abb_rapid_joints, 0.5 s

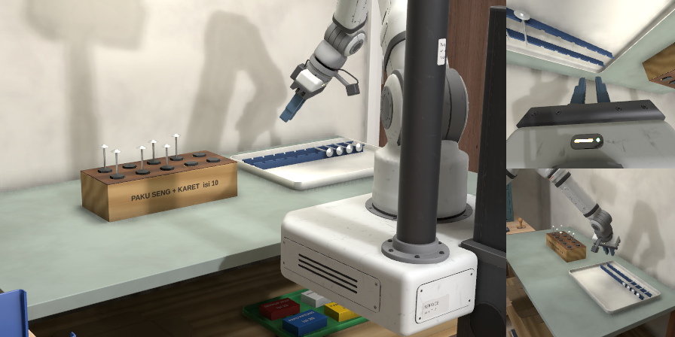R joints 30 40 95 53 39 78, 670 -217 127, 49 30 -82, -52 85 0, 18. Torso joints 574. Base. Camera -813 948 506, 78 -56 -26, -58 -81 0
MoveAbsJ [29.6,40.2,94.9,52.9,39.0,78.2], vmax, fine, tool0;
g_MoveTo 18.0;
Set_torso [574.2];
Set_base [0.0,0.0,0.0];

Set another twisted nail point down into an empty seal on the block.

MoveAbsJ [33.5,43.1,95.1,71.6,28.6,74.2], vmax, fine, tool0;
Set_base [0.2,0.0,0.0];
